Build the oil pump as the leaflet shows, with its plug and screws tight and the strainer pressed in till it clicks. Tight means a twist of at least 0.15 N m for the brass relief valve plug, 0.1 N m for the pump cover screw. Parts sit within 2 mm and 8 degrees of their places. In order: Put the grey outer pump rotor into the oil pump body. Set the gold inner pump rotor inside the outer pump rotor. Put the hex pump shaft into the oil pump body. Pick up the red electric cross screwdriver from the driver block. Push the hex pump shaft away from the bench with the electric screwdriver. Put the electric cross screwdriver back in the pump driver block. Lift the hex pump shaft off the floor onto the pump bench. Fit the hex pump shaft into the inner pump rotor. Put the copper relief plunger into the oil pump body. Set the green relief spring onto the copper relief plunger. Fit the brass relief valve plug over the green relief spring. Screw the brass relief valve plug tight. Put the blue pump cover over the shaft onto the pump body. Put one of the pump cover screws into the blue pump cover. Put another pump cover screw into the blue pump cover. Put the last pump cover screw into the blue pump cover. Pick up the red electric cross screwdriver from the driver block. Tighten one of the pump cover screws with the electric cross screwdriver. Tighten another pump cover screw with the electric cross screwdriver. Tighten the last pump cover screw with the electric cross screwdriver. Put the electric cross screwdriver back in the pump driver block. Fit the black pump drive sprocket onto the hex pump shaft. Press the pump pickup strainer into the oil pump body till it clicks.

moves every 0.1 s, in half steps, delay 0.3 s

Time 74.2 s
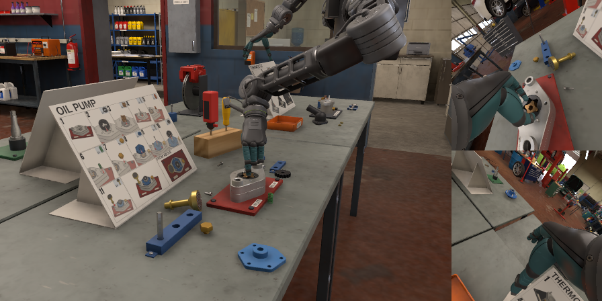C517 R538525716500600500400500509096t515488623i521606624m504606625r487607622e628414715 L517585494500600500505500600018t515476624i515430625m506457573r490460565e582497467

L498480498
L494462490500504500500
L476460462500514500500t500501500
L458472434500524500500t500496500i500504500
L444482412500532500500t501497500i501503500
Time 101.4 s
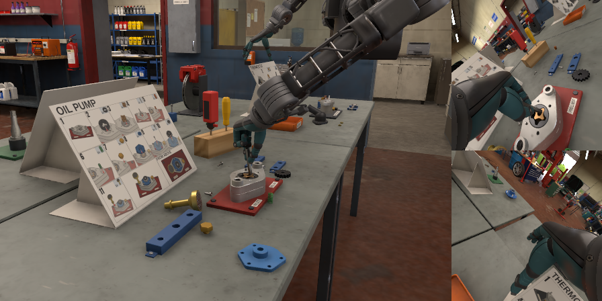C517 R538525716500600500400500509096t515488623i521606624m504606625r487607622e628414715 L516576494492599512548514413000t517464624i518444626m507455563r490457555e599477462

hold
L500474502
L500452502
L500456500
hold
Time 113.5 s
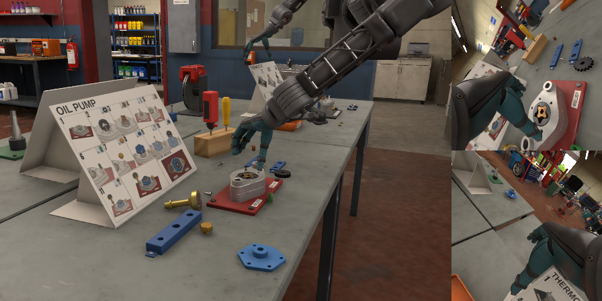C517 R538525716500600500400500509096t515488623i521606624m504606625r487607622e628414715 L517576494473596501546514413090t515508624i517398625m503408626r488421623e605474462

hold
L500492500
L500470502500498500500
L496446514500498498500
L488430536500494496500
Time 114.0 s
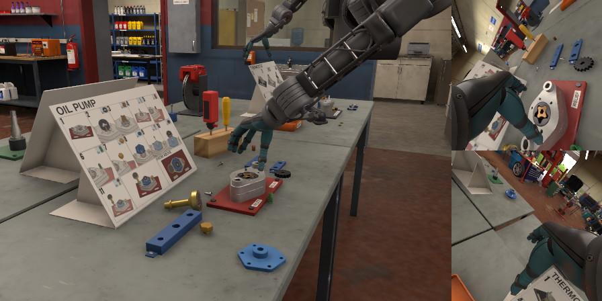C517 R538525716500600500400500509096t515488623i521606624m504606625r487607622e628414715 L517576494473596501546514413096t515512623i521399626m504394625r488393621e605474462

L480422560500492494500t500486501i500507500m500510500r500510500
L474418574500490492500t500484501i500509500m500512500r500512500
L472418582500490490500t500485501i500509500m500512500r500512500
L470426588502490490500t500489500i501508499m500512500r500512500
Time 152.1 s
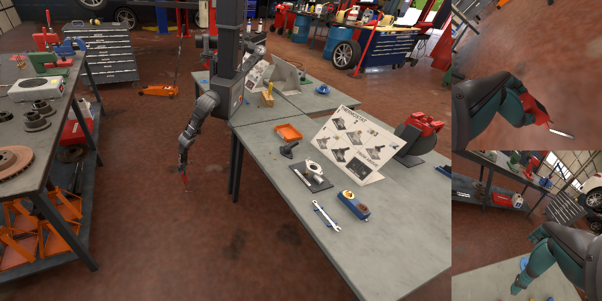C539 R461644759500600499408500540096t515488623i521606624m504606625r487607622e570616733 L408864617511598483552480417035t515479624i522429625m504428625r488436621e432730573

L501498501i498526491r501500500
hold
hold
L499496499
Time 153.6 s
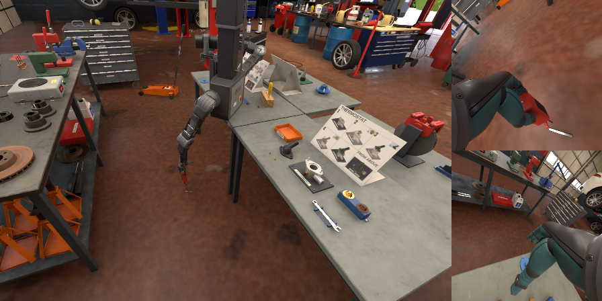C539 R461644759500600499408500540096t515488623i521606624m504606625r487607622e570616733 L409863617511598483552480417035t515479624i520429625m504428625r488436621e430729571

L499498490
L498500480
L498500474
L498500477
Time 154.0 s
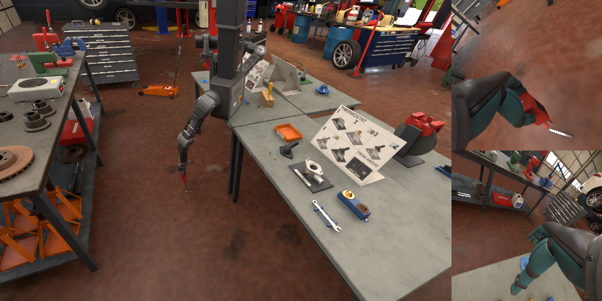C539 R461644759500600499408500540096t515488623i521606624m504606625r487607622e570616733 L409863617511598483552480417035t515479624i520429625m504428625r488436621e430729571

L498498480
L496498479
L498498474
L499500470
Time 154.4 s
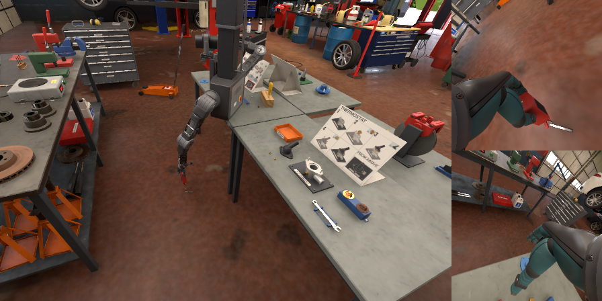C539 R461644759500600499408500540096t515488623i521606624m504606625r487607622e570616733 L408863612511598483552480417035t515479624i520429625m504428625r488436621e430729568

L504500469499500499500
L506500469
L506500469
L509500472
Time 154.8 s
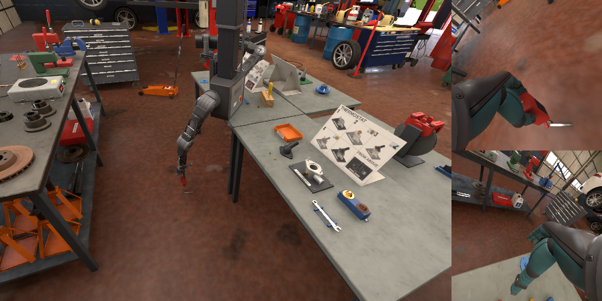C539 R461644759500600499408500540096t515488623i521606624m504606625r487607622e570616733 L408863608511598483552480417035t515479624i520429625m504428625r488436621e431729564

L507498482
hold
hold
hold
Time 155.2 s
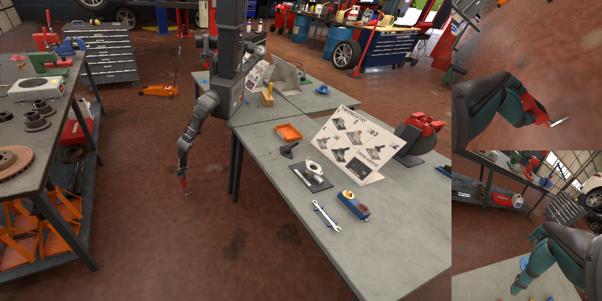C539 R461644759500600499408500540096t515488623i521606624m504606625r487607622e570616733 L410863602511598482552479417035t515479624i520429625m504428625r488436621e432728559

L507500510
L517500520
L525500529t502461485i500525491
L523500527e495500513
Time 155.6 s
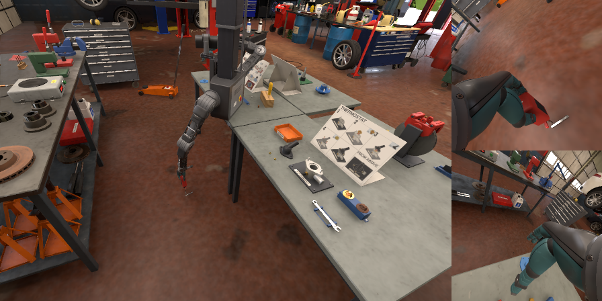C539 R461644759500600499408500540096t515488623i521606624m504606625r487607622e570616733 L410863602511598482552479417035t515479624i520429625m504428625r488436621e432728558

L517498515e497502506
L508498500e499500499
L507498485e500498489
L510500479e503500483
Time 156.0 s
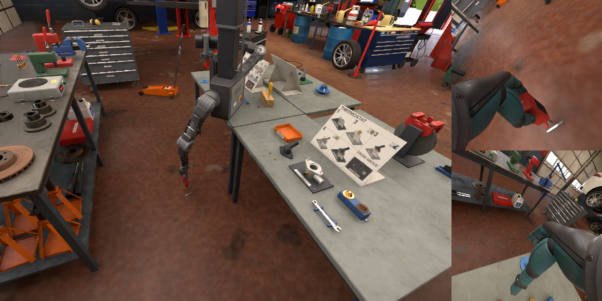C539 R461644759500600500408500540096t515488623i521606624m504606625r487607622e570616733 L415864607511598482552479417035t515479624i521429625m504428625r488436621e431728560

L519498471501500501500e506500472
L526500464e512498466
L531498457e515500461
L529500458e518498464
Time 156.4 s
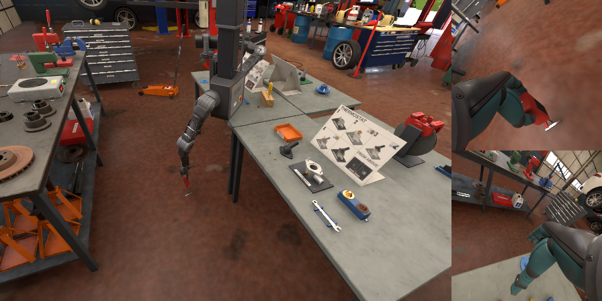C539 R461644759500600499408500540096t515488623i521606624m504606625r487607622e570616733 L417863604511598482552479417035t514479624i521429625m504428625r488436621e432728559

L529500458e519498462
L526498461e519500465
L522498468
L515498475
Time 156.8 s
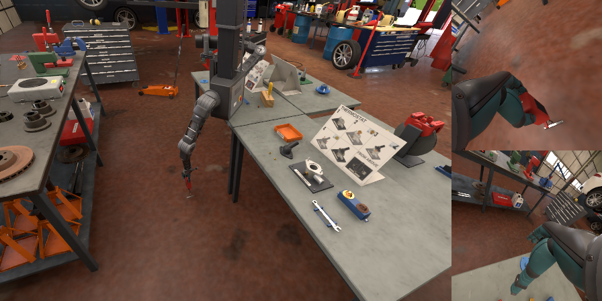C539 R461644759500600499408500540096t515488623i521606624m504606625r487607622e570616733 L423863596511598483552480417035t514479624i521429625m504428625r488436621e435728551

L509500486
hold
Lt504461485r501502500
hold
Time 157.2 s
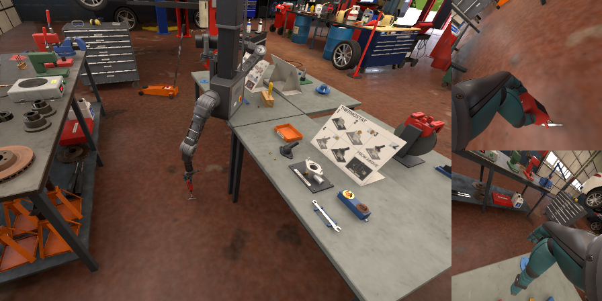C539 R461644759500600499408500540096t515488623i521606624m504606625r487607622e570616733 L426863590511598483552480417035t514479624i521429625m504428625r488436621e438727545

hold
Lr501499500
hold
hold
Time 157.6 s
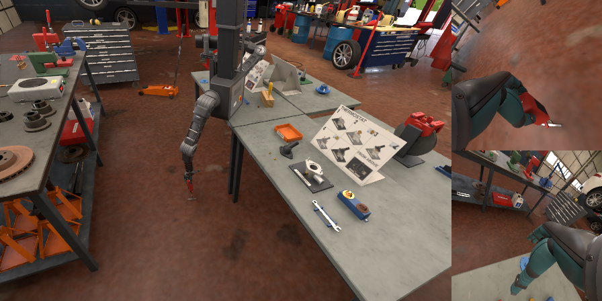C539 R461644759500600499408500540096t515488623i521606624m504606625r487607622e570616733 L427863590511598483552480417035t515479624i521429625m504428625r488436622e439727545

L500500497r501501500
hold
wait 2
L484498507497500500500r500499500
L470498509
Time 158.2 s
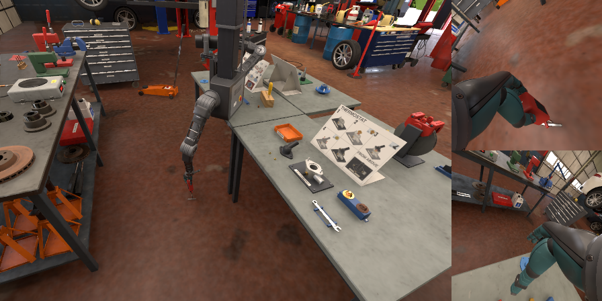C539 R461644759500600499408500540096t515488623i521606624m504606625r487607622e570616733 L427863589511598483552480417035t515479624i521429625m504428625r488436621e439727545

L457498508
L463498499t504461485r501501500
L479498484
L495500469
L505500462
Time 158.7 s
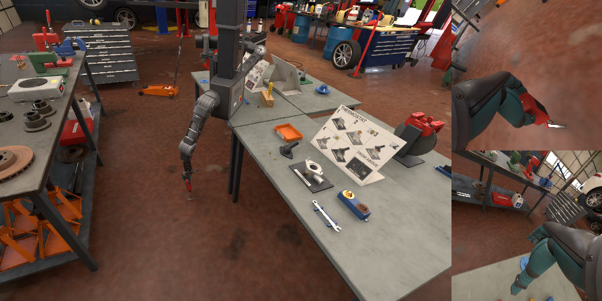C539 R461644759500600500408500540096t515488623i521606624m504606625r487607622e570616733 L422863591511598482552479417035t515479624i521429625m504428625r488435621e436727547

L506500466
R500500500 L506498472r501499500
L509500478
L513500496
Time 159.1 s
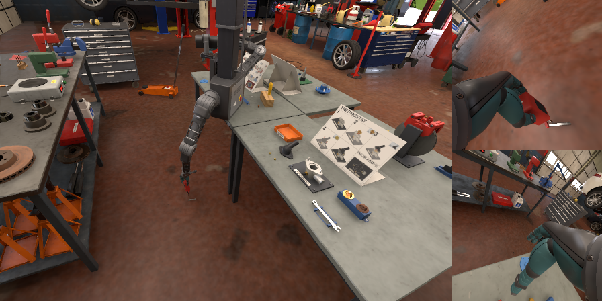C539 R461644759500600499408500540096t515488623i521606624m504606625r487607622e570616733 L420863586511598482552479417035t515479624i521429625m504428625r488436621e438727545

L517500512m500514496r501501500
L516498523
L518500519
L515500507
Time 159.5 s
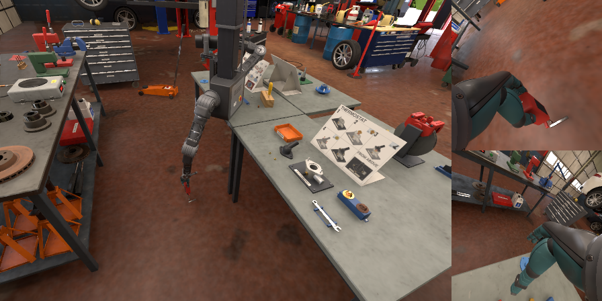C539 R461644759500600499408500540096t515488623i521606624m504606625r487607622e570616733 L422863582511598482552479417035t515479624i521429625m504428625r488435621e442727541

L513500496
L510498487
L507498485
L509500483
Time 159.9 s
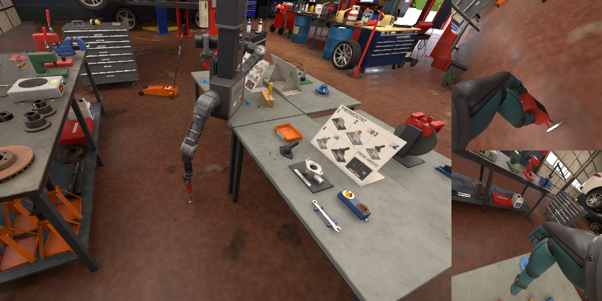C539 R461644759500600500408500540096t515488623i521606624m504606625r487607622e570616733 L425863586511598482552479417035t515479624i521429625m504428625r488436622e440727543

L510500485
L510500487
hold
hold
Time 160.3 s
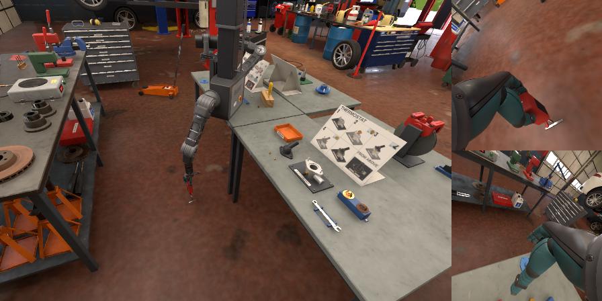C539 R461644759500600499408500540096t515488623i521606624m504606625r487607622e570616733 L427863583511598482552479417036t515479624i521429625m504428625r488436622e441726541

hold
hold
L506500492501500499500
L512500478
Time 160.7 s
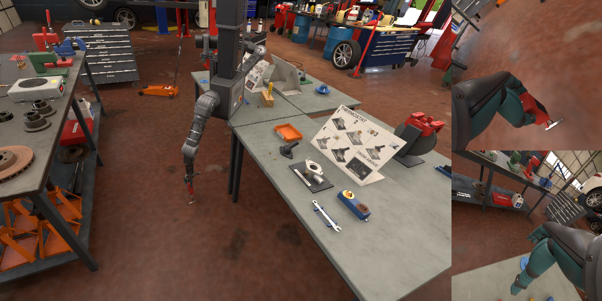C539 R461644759500600499408500540096t515488623i521606624m504606625r487607622e570616733 L428863582511598482552479417035t515479624i521429625m504428625r488436622e442726540

L522500462e547502474
L528500454e547500471
L534500451e530496474
L532500453e505490479
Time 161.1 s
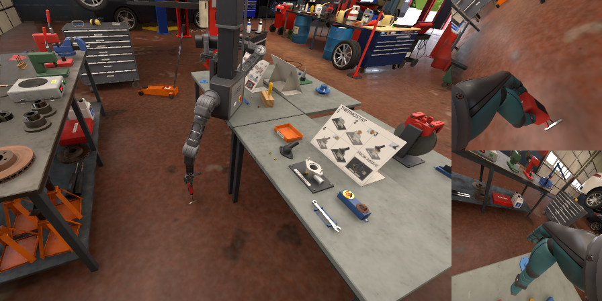C539 R461644759500600500408500540096t515488623i521606624m504606625r487607622e570616733 L429863580511598483552479417035t515479624i521429625m504428625r488436622e444726538

L528498454e495488483
L526498455e495490483
L525500462e497494489
L522500471e500496492
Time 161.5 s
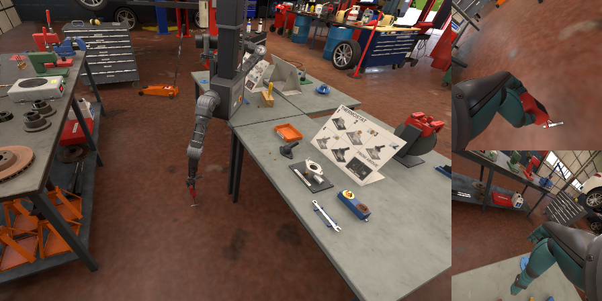C539 R461644759500600499408500540096t515488623i521606624m504606625r487607622e570616733 L436863571511598482552479417035t515479624i521429625m504428625r488436622e451725533

L510500485e500498497
Le500500497
hold
L499498499
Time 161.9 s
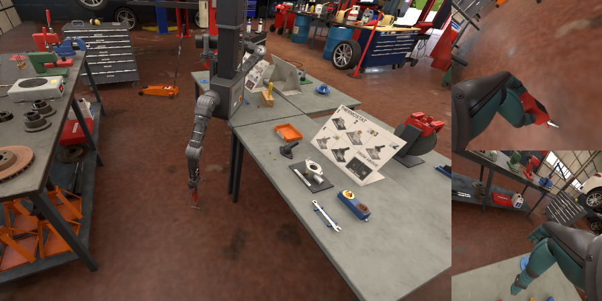C539 R461644759500600499408500540096t515488623i521606624m504606625r487607622e570616733 L441863564511598483552479417035t515479624i521429625m504428625r488436622e450724531

hold
L491498503
L474498516
L457498525
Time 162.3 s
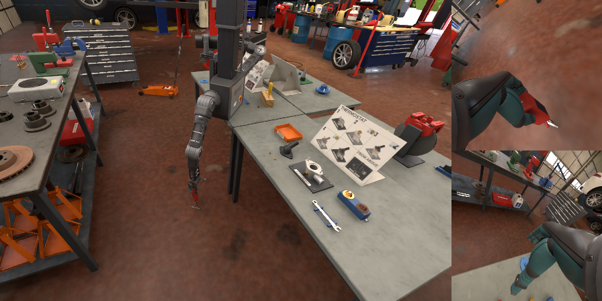C539 R461644759500600499408500540096t515488623i521606624m504606625r487607622e570616733 L441863563511598483552479417036t515479624i521429625m504428625r488436622e450724531

L449498521
L455498505
L472500482
L488500467
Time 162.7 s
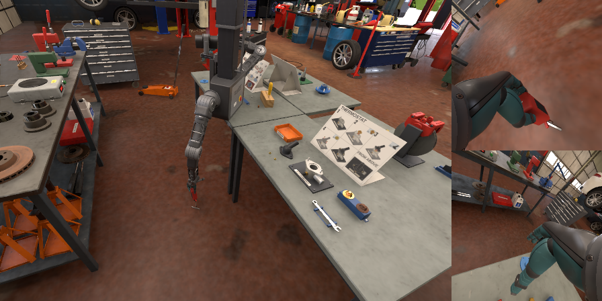C539 R461644759500600499408500540096t515488623i521606624m504606625r487607622e570616733 L437863565511598482552479417035t515479624i521429625m504428625r488436622e448724532

L494498464
L495498469
L496500470
L501500472
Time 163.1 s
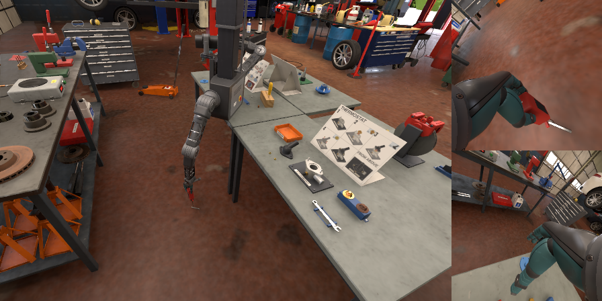C539 R461644759500600500408500540096t515488623i521606624m504606625r487607622e570616733 L431863565511598482552479417036t515479624i521429625m504428625r488436622e443723534

L505498470
L508498470
L509500472
L512500483
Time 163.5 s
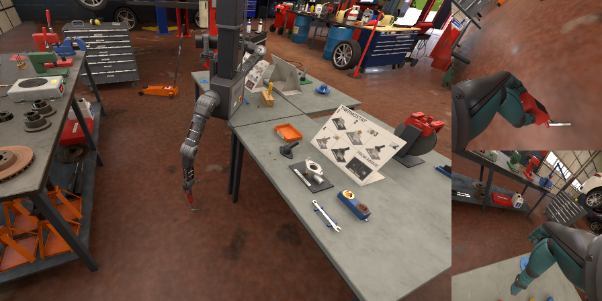C539 R461644759500600499408500540096t515488623i521606624m504606625r487607622e570616733 L430863558511598483552479417035t515479624i521429625m504428625r488436622e442723533

L515500505
L517498520
L522498523
L518498513
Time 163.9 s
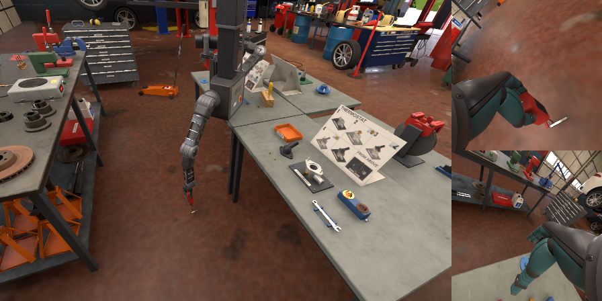C539 R461644759500600499408500540096t515488623i521606624m504606625r487607622e570616733 L432863553511598482552479417036t515479624i521429625m504428625r488436622e442722532

L513500502
L506500492
L507498487
L510498485
